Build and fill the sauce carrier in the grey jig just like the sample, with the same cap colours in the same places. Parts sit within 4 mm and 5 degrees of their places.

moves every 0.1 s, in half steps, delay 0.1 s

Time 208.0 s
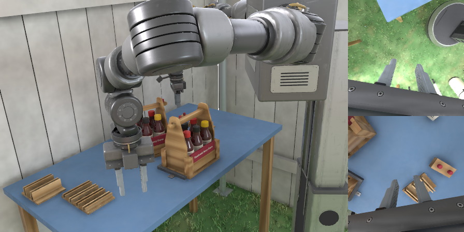C522 R496654663501600500486500599033e542544659 L469620424500600500597500522042e496522378

R502566614501522502500
R502562599501518502500
R502556579501514502500
R500546549500510500500
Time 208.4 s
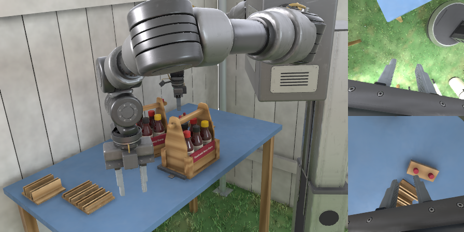C522 R497667684500600500499500600033e535556654 L469620424500600500597500522042e496522378

R497534524
R495520506501502502500
hold
hold
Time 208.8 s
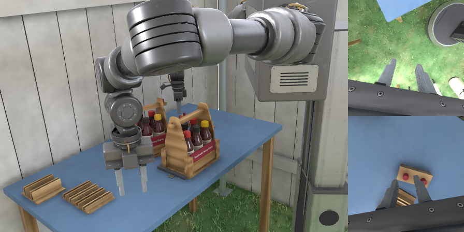C522 R497671687500600500501500600033e532562650 L469620424500600500597500522042e496522378

hold
hold
hold
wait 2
R500500500
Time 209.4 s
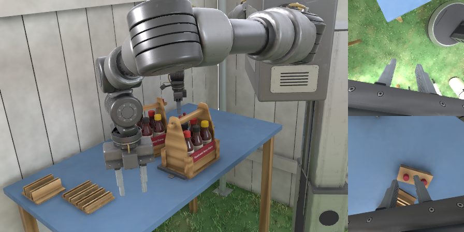C522 R496671687500600500501500600033e532562650 L469620424500600500597500522042e496522378

hold
hold
R499510498
R500520497
R500532497500500497500
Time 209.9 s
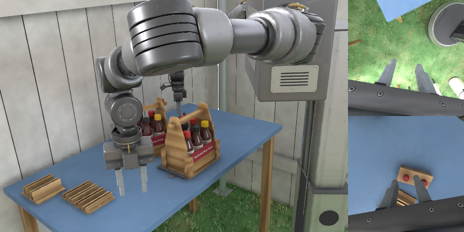C522 R496673687500600500501500600033e531564649 L469620424500600500597500522042e496522378

R500536500
R500532500500500500500
R500522500
hold
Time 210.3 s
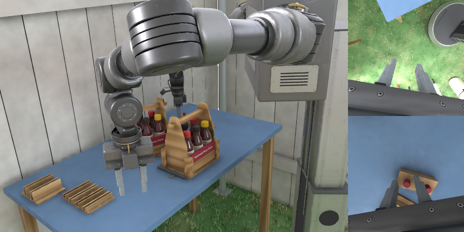C522 R496679687500600500501500600033e529572644 L469620424500600500597500522042e496522378

hold
hold
R500500500500500500467
hold
hold
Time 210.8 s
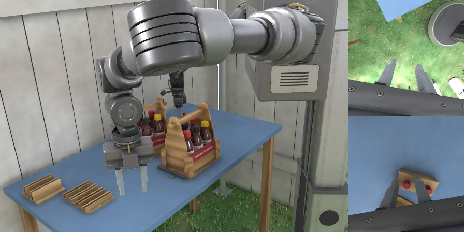C522 R496680687500600500501500600033e528573643 L469620424500600500597500522042e496522378

hold
hold
hold
hold
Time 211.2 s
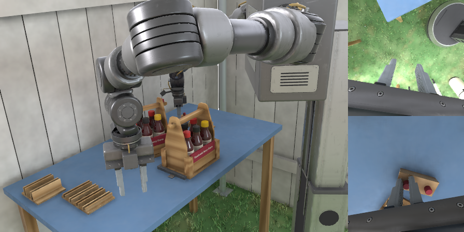C522 R496680687500600500501500600013e528573643 L469620424500600500597500522042e496522378

hold
hold
hold
R501500502
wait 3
R502486499
R502472499
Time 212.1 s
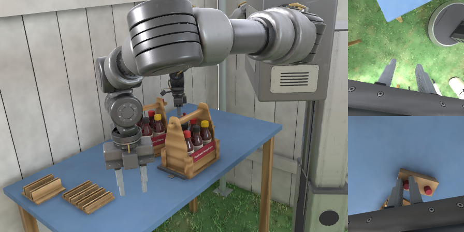C522 R496680687500600500501500600013e529572644 L469620424500600500597500522042e496522378

R500458500
R500454497
R500450493500498500500
R500450480500496500500
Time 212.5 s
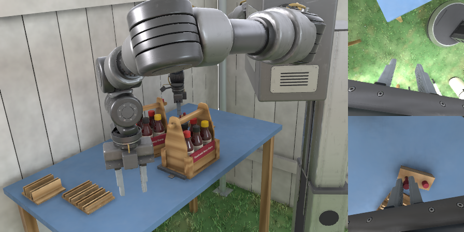C522 R496672687500600500501500600013e532561651 L469620424500600500597500522042e496522378

R498450450499492498500
R496448419499486498500
R495446396500480500500
R495444386500478500500
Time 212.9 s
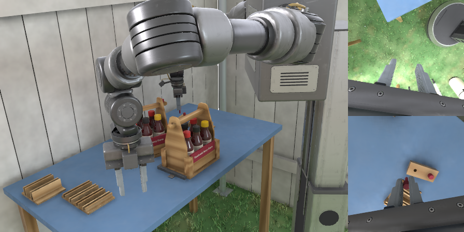C522 R496661675500600500494500600013e540549657 L469620424500600500597500522042e496522378

R495444383499478498500
R493446383497478500500
R494448384497480500500
R493448383499478498500
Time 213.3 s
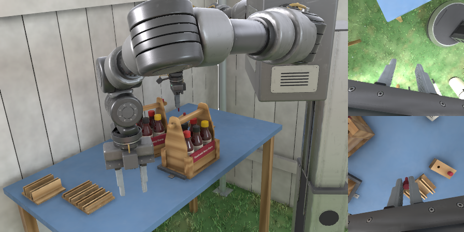C522 R495650652500600501478499598013e543543659 L469620424500600500597500522042e496522378

R493446383499478498500
R494446381499478498500e460476485
R494446381499478498500
R493448383499478498500
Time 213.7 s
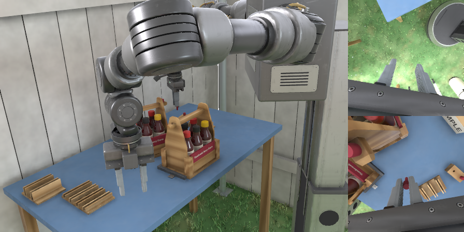C522 R494639628500600500464500593013e536538657 L469620424500600500597500522042e496522378

R491450381499478498500
R495454379499478498500
R495454379499478498500e417474446
R495456379499478498500e411464433
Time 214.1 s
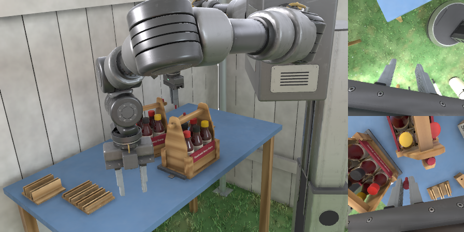C522 R492629604500600500450500586013e521534648 L469620424500600500597500522042e496522378

R493456380500478500500e406452417
R494456381500478500500e413454412
R495454379499478498500e418454406
R494456381499478498500e425452394
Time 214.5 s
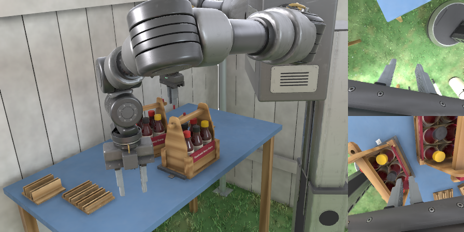C522 R491620580500600500437500578013e503525630 L469620424500600500597500522042e496522378

R496468390500480500500e435450394
R496480405500482500500e449464404
R498494428500486500500
R498506450499490498500
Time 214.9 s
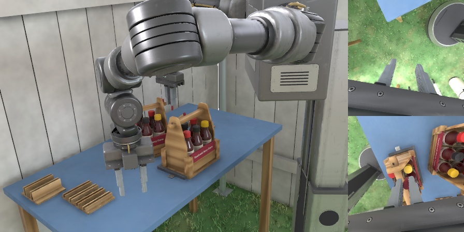C522 R490614558500600501427500568013e492518611 L469620424500600500597500522042e496522378

R498518470497494500500
R498526484
R500528493
R500526497
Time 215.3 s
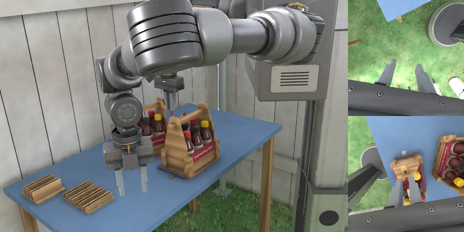C522 R490618553501600500424501566013e489522606 L469620424500600500597500522042e496522378

R499514498501498502500
hold
hold
R501500502
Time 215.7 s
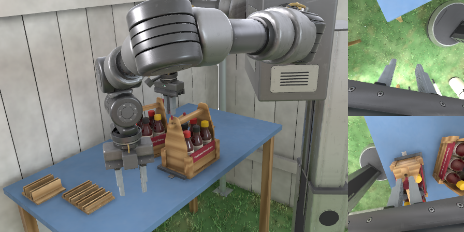C522 R490621552500600500424500565013e489524606 L469620424500600500597500522042e496522378

hold
R503506500
R502516499
R500522497
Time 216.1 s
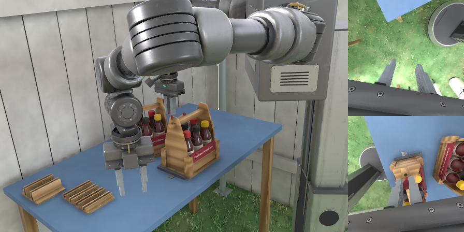C522 R490621552500600500424500565013e489525606 L469620424500600500597500522042e496522378

R500524500
R500524500
R500528500
R500528500
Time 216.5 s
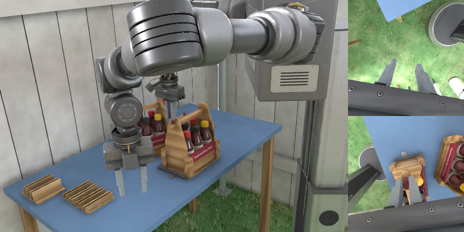C522 R490626552500600500424500565013e488529605 L469620424500600500597500522042e496522378

R501524502
R500516500
hold
hold
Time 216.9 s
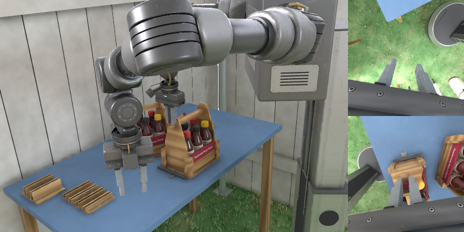C522 R490631552500600500424500565013e488532605 L469620424500600500597500522042e496522378

hold
R501500502499502498513
hold
R500502500
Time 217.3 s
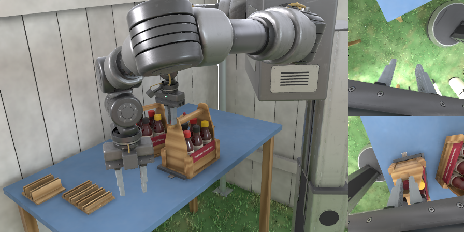C522 R490631552501600500425501566023e488532605 L469620424500600500597500522042e496522378

hold
hold
hold
R500482500
R500464500
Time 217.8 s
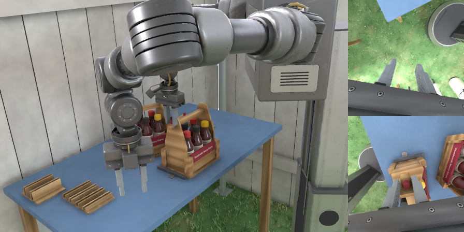C522 R490631552501600500425501566026e488532605 L469620424500600500597500522042e496522378

R501446502
R503442510500506500500e510446510
R506456535502528499500
R508476563503550498508
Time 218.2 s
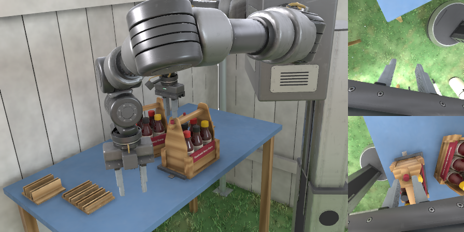C522 R490620553500600500427500568026e490523609 L469620424500600500597500522042e496522378

R511498588502568496500
R513512601502578496500
R515528607501582494500
R514534606501582494500
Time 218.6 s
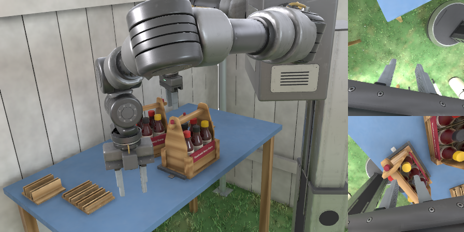C522 R492620571503600500468501595034e500525627 L469620424500600500597500522042e496522378

R514538603501582494500e570524585
R513538601501584494500
R511540602501584494500
R511540602498582494500
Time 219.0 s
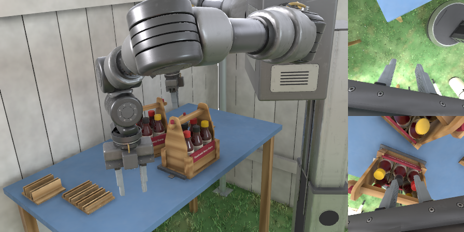C522 R495628592507600497526501597034e515531643 L469620424500600500597500522042e496522378

R514540606498582494500
R515538604498584497500
R511538602498584497500
R511540602496584498500
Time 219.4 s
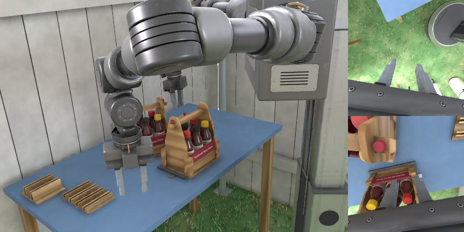C522 R497636613507599491575500566034e533536655 L469620424500600500597500522042e496522378

R510538601496582498500e569518532
R509538602496582498500e562514525
R508538600496582501500e558512520
R509540602496582501500
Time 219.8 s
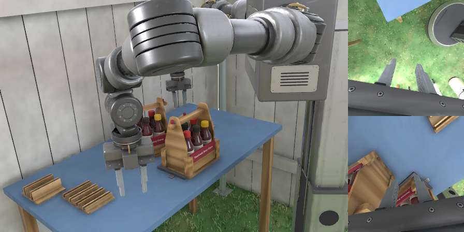C522 R499643631503599485598500521034e543539660 L469620424500600500597500522042e496522378

R510540603496582501500
R508540605497584502500
R508538605497584502500
R507538606497582502500
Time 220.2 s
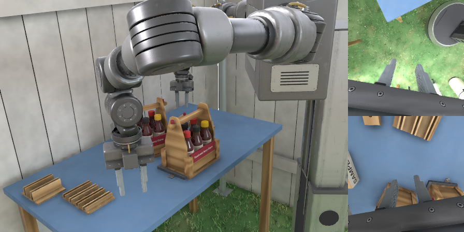C522 R501652655492598483590500456034e554544663 L469620424500600500597500522042e496522378

R508538607496582505500
R507538606497582507500
R509538606499584506500
R507538603499580506500
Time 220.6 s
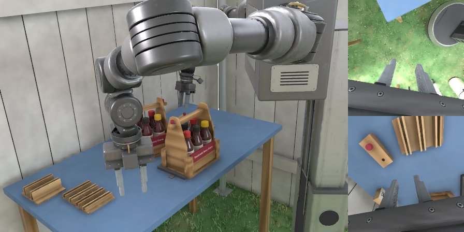C522 R502659674482598487557499418034e556548663 L469620424500600500597500522042e496522378

R508538595501572504500
R507536579501562504500
R502532550500542503500
R501528526501522502500
